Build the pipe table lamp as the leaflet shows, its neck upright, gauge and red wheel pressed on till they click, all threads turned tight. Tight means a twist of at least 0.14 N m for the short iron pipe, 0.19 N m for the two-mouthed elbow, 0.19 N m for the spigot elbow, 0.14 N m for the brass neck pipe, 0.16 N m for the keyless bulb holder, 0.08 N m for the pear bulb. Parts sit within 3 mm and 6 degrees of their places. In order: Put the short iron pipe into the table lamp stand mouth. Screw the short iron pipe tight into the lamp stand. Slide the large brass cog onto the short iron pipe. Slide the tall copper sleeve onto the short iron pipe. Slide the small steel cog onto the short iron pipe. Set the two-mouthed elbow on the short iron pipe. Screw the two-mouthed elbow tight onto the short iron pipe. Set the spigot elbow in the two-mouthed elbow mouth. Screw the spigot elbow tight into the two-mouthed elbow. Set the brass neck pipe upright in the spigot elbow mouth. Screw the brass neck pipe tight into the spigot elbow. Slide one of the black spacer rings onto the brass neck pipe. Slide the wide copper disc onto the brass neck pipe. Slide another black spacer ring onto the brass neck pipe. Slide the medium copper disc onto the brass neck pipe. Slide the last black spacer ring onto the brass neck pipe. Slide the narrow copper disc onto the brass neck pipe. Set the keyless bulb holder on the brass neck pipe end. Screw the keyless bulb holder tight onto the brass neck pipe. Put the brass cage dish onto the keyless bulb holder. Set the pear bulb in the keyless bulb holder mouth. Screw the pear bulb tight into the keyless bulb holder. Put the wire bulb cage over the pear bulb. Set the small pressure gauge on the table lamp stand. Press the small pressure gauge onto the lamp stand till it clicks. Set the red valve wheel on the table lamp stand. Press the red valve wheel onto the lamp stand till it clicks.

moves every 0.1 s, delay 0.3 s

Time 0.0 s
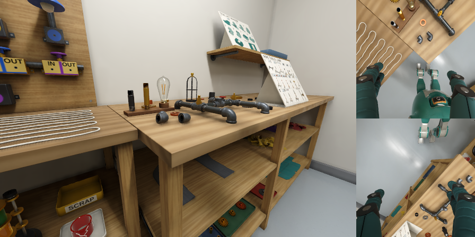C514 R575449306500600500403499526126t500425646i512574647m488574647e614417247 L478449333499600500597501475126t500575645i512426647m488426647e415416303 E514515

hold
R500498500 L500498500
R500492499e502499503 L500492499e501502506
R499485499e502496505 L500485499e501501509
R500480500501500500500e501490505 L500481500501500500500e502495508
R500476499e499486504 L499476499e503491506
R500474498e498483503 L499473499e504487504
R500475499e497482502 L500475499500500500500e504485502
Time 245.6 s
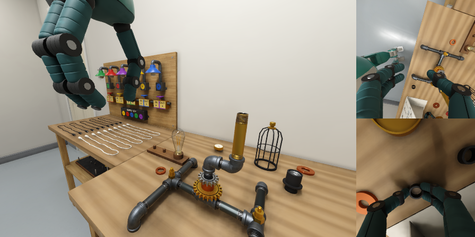C514 R631574276500600500541500409021t500480645i512517646m488520646e631480211 L479503297500600500538500592046t500532645i512469646m488469646e405455295 E514515

R497471501500507500500
R490461505500513500500e501479497
R480456510500520500500e499479502
R470456515500526501500
R464460518500529501500
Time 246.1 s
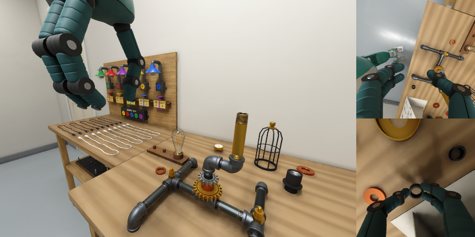C514 R630564276500600500534500406021t500480645i512517646m488520646e632476209 L479503297500600500538500592046t500532645i512469646m488469646e405455295 E514515

R461465519499532501500
R459466521499534501500
R459467521499535501500
R458468521499537500500
R458468521499538500500
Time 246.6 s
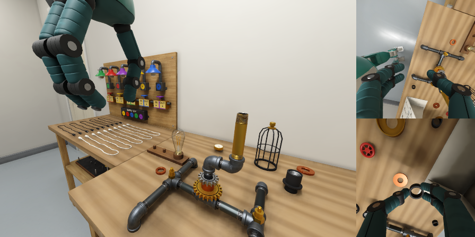C514 R612543285499600500482500402021t500480645i512517646m488520646e630468213 L479503297500600500538500593046t500532645i512469646m488469646e405455295 E514515

R457468521499539501500e485488530
R456470520499539501500
R455472520499539501500
R453474519499538501500
R452476519499536500500
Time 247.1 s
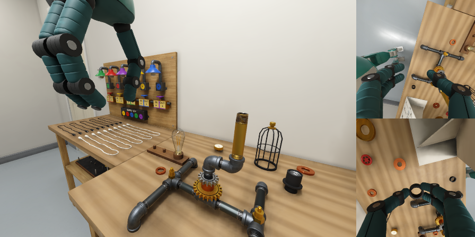C514 R589525297498600500423498436021t500480645i512517646m488520646e624464229 L479503297500600500538500592046t500532645i512469646m488469646e405455295 E514515

R451477518499534500500
R450479518499533501500
R450481517500530501500
R451483516500526500500
R454485515499521500500
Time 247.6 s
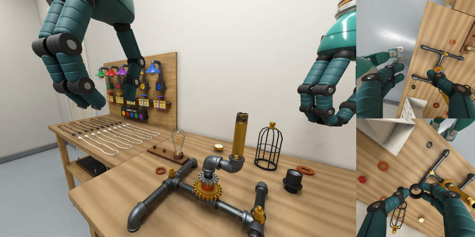C514 R563511308497600500400497498021t500480645i512517646m488520646e611458246 L479503297500600500538500592046t500532645i512469646m488469646e405455295 E514515

R461490513499515501500
R471497510500509501500
R480503507
R489505504
R495503502
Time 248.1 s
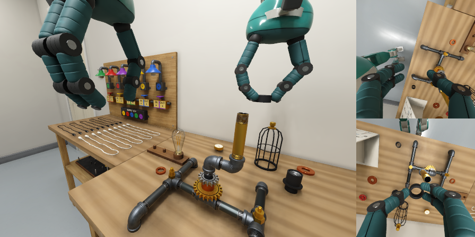C514 R539504316495600500407496536021t500480645i512517646m488520646e593453260 L479503297500600500538500592046t500532645i512469646m488469646e405455295 E514515

hold
hold
hold
hold
hold
R501500500
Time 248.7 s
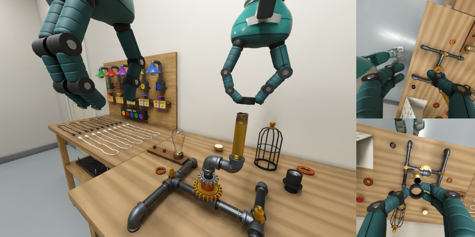C514 R535505317495600500408496538021t500480645i512517646m488520646e588453263 L479503297500600500538500592046t500532645i512469646m488469646e405455295 E514515

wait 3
R497503497501500498500
R494507494502500496500
R492508493502500496500
R494506493502500497500
R497503496501500498500
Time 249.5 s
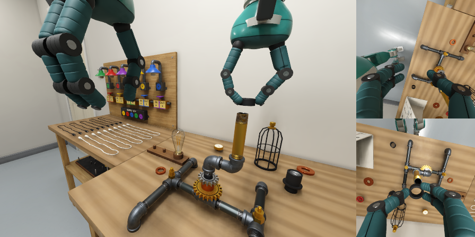C514 R534506317497600501407497538021t500480645i512517646m488520646e588453263 L479503297500600500538500593046t500532645i512469646m488469646e405455295 E514515

R499501499
hold
R500500500
hold
R500502500
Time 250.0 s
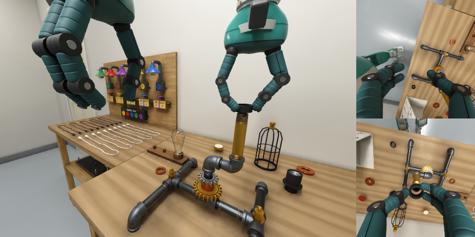C514 R532509314501600503407500538021t500480645i512517646m488520646e587453263 L479503297500600500538500592046t500532645i512469646m488469646e405455295 E514515

R500504500500500501500
R500504500
R500504500
hold
R500503500
hold
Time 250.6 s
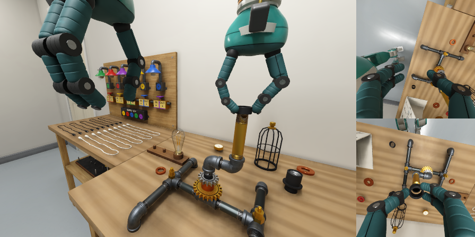C514 R532510315500600503407499538021t500480645i512517646m488520646e588454263 L479503297500600500538500592046t500532645i512469646m488469646e405455295 E514515

Ri500490497m500486495
hold
R500502499501500499500
R499501499503500498500
R499501498503500497500
R499501498503500497500
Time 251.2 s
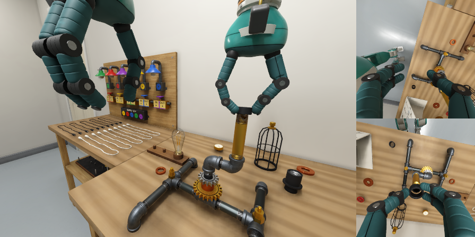C514 R532510315500600503407499538021t500480645i512517646m488519646e588454263 L479503297500600500538500593046t500532645i512469646m488469646e405455295 E514515

R499502498
hold
hold
R500500501
R501501501
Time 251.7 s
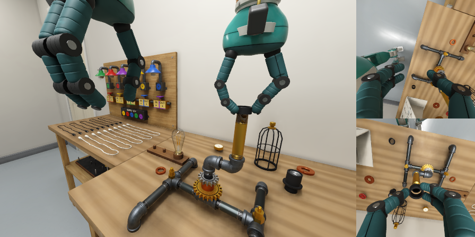C514 R532510314504600508407501538021t500480645i512517646m488519646e588453263 L479503297500600500538500592046t500532645i512469646m488469646e405455295 E514515

hold
R500501500
hold
hold
R500512500499500501500
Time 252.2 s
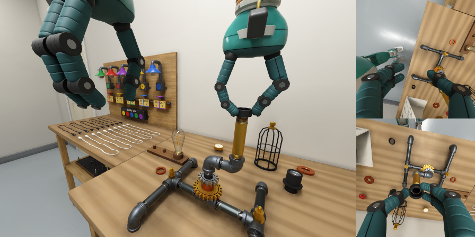C514 R532511314504600508407501538021t500480645i512517646m488519646e588453263 L479503297500600500538500592046t500532645i512469646m488469646e405455295 E514515

R500524500498500502500
R500532500497500502500
R500532500497500502500
R500531500497500502500
R500527500498500502500
R500520500499500501500
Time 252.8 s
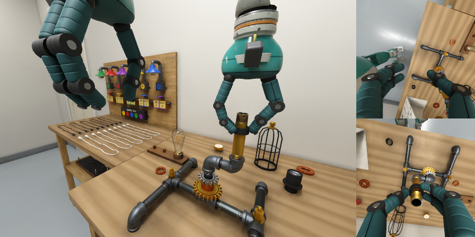C514 R532521314502600504407500538021t500480645i512517646m488519646e588458264 L479503297500600500538500593046t500532645i512469646m488469646e405455295 E514515

R500513500t500511496i500493498m500490497
Rt500504499i500497499m500496499
R500502500t500499500i500501500m500501500
Rt500498500i500502500m500502500
Rt500497500i500503500m500503500
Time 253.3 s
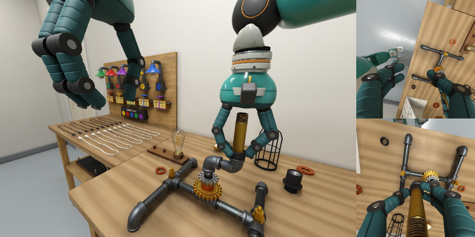C514 R531532314500600502407499538022t500480645i512517646m488520646e588465265 L479503297500600500538499592046t500532645i512469646m488469646e405455295 E514515

Rt500496500i500504500m500504500
Rt500495500i500508500m500505500
Ri500506500
hold
hold
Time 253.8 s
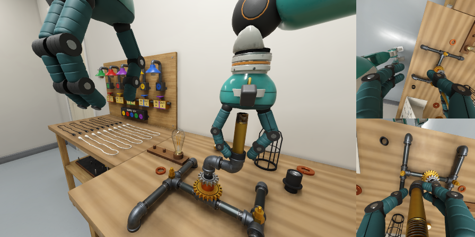C514 R531533314500600502407499538030t500475645i512522646m488524647e588466265 L479503297500600500538500593046t500532645i512469646m488469646e405455295 E514515

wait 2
R500488500
R500474500
R500461500
R500454499
R500451499e496472495
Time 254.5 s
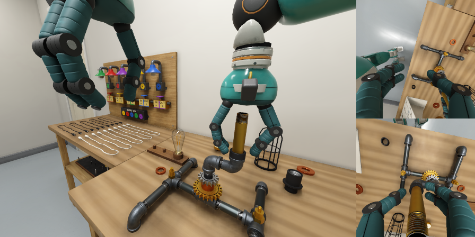C514 R531529314499600502407499538037t500472645i512527647m488527647e588465265 L479503297500600500538500592046t500532645i512469646m488469646e405455295 E514515

R502454499t500496500i500504500m500504500e496474495
R509464499t500487500i500513500m500513500e502481494
R519480498499498500500t500482500i500518500m500518500
R532497498499495500500
R541512497500493500500
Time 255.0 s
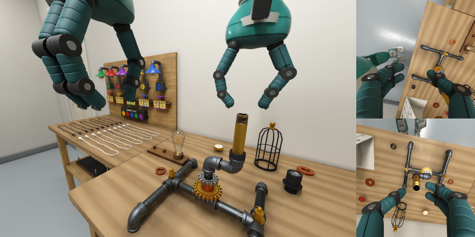C514 R532505313499600502407499538042t500470645i512529647m488529647e588452262 L479503297500600500538499592046t500532645i512469646m488469646e405455294 E514515

R546526495500490500500
R547532495500488500500
R548536495499487499500
R547538494499485499500
R545539493500484500500
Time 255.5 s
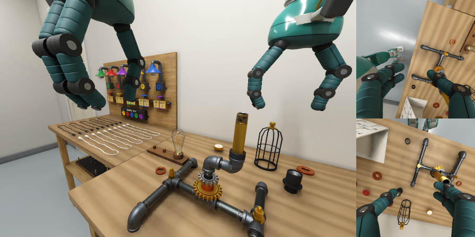C514 R552509311499600502403499525074t500454645i512545647m488545647e600453255 L479503297500600500538500592046t500532645i512469646m488469646e405455295 E514515

R543539493500484500500
R543541493500484500500
R542543493500484500500
R541543492500485500500
R541542492500485499500
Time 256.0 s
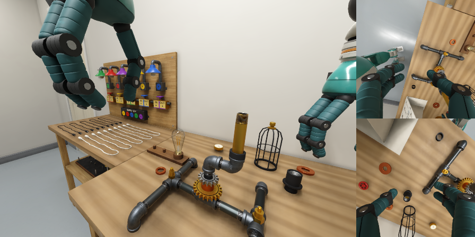C514 R577530308500600501400500497074t500454645i512545647m488545647e614464244 L479503297500600500538499592046t500532645i512469646m488469646e405455295 E514515

R541542491500486499500
R540541491500487500500
R536537492500490500500
R531531493500492500500
R523523494500494500500e502507496
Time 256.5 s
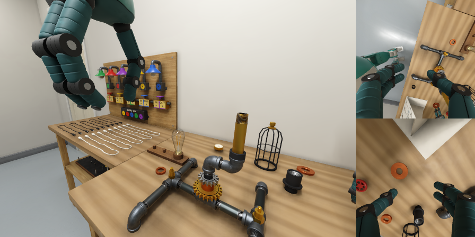C514 R599554303500600500405500470074t500454645i512545647m488545647e621474235 L479503297500600500538500592046t500532645i512469646m488469646e405455295 E514515

R516517496
R508508499501498499500
R502503499
R500500500500500500500
hold
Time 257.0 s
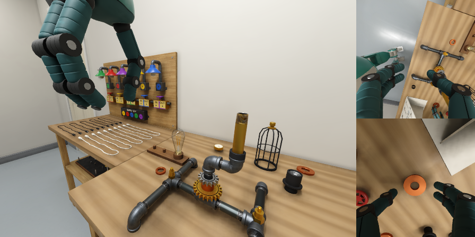C514 R613567299500600500409500459074t500454645i512545647m488545647e623480231 L479503297500600500538499592046t500532645i512469646m488469646e405455295 E514515

R499500500
R499501500
R500507502
R500514503
R500515502
R500511501
